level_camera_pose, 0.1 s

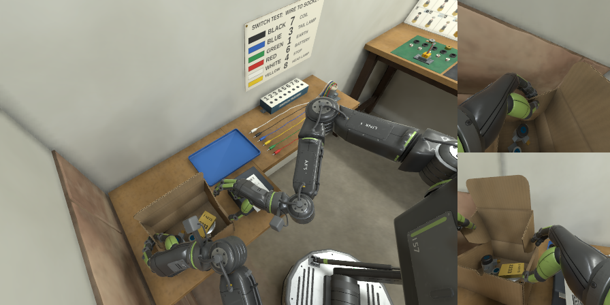R -59 632 272, -76 64 -10, -48 -45 75, 67, tips 12 2 124, 24 85 125, 7 84 125, -10 40 66, -22 39 59. L -232 589 163, -58 50 64, 73 -2 68, 0, tips 15 -43 122, 21 -55 123, 7 -55 123, -10 -43 56, -22 -42 51. Base. Camera 758, -6 81 59, 100 7 0
R485658318424564490452455575067t500500500i500500500m500500500r500500500l500500500 L442647291442550564573498568000t500500500i500500500m500500500r500500500l500500500 B500500500

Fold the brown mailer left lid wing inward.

R486657316424564490452454575051t503515501i500493500m500494499r500501498l501500498 L444651290440540569574496567000t500476487i499515493m499510496l501501501
